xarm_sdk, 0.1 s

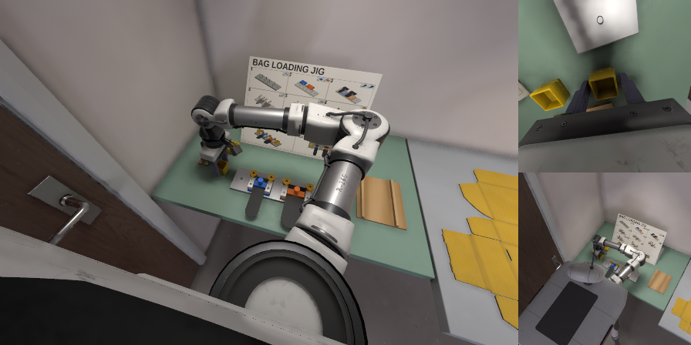R 601 262 844, -1 0 -100, -100 9 1, 54. Base. Camera 241 20 1370, 57 16 -81, 27 -96 0
arm.set_servo_cartesian([601.5, 262.1, 843.7, 179.6, 0.2, -95.2])
arm.set_gripper_position(415)
base.move(0.0, 0.0, 0.0)

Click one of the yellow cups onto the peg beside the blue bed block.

arm.set_servo_cartesian([601.5, 262.1, 843.6, 179.6, 0.2, -95.7])
arm.set_gripper_position(106)
base.move(0.1, 0.1, 0.0)
